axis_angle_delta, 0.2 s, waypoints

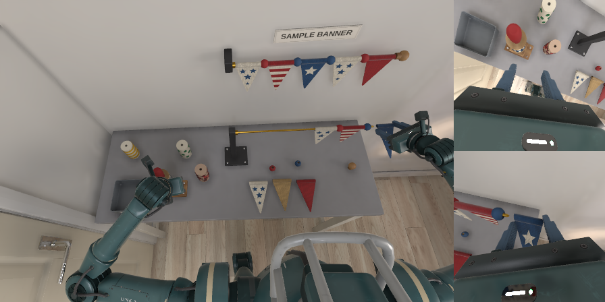R 559 -385 217, 75 14 -65, 36 -91 22, 53. L 364 363 243, 35 7 -94, 19 -98 0, 52. Base. Camera 136 146 990, 42 4 -91, -2 -100 -5

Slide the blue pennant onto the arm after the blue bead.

right position: -0.1 1.2 0.0; rotation: 0.05 -0.01 -1.00 0.5; gripper: 5.0
left position: 0.0 0.0 0.0
base: 0.0 0.0 0.0
